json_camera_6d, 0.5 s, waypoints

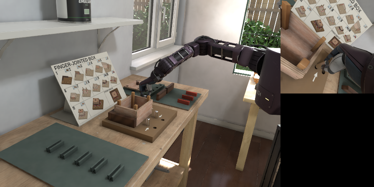R 23 17 1200, -4 93 37, -88 -21 43, 5, tips 13 25 104, 13 48 105, 6 38 53, -9 35 47, -18 35 43. Base. Camera 549, 5 -93 -37
{"arm": {"position": [0.023, 0.017, 1.200], "rotation": [-0.476, 0.306, -0.825, -0.878, -0.213, 0.428], "gripper": 0.005, "thumb": [0.013, 0.025, 0.104], "index": [0.013, 0.048, 0.105], "middle": [0.006, 0.038, 0.053], "ring": [-0.009, 0.035, 0.047], "little": [-0.018, 0.035, 0.043]}, "base": [0.000, 0.000, 0.000]}

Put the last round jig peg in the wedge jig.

{"arm": {"position": [0.021, 0.026, 1.204], "rotation": [-0.477, 0.319, -0.819, -0.879, -0.200, 0.433], "gripper": 0.000, "thumb": [0.014, 0.039, 0.100], "index": [0.016, 0.036, 0.100], "middle": [0.006, 0.038, 0.053], "ring": [-0.009, 0.035, 0.047], "little": [-0.018, 0.035, 0.043]}, "base": [0.000, 0.000, 0.000]}
